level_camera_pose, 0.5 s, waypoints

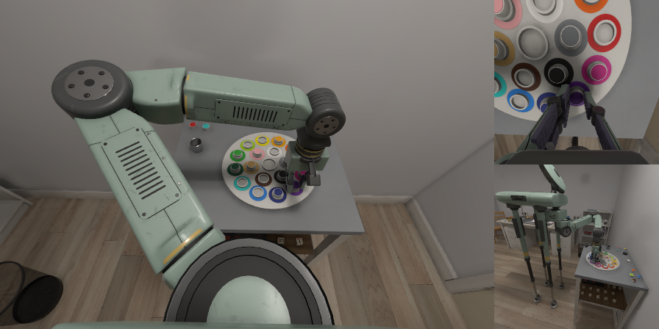R 139 487 303, 0 100 0, 100 0 2, 24. Base. Head 1 53. Camera 1325, 0 80 60, 100 0 0
R535622326500600500600500502024 B500500500 E500500

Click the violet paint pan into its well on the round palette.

R535622326500600500600500502000 E499500
